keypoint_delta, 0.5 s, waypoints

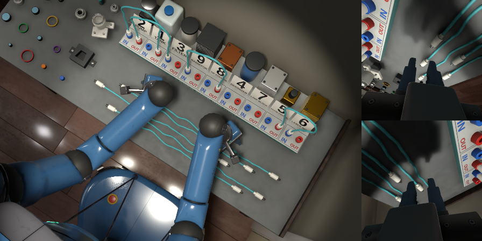R 167 1406 157, 36 92 -13, 75 -21 63, 24. L -127 1405 346, -29 91 30, -22 24 -95, 23. Base. Camera 1497, 0 99 17, 100 0 0

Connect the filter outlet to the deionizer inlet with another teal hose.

R505562472560445434541463453 L489562488417447525445467515 B500500500
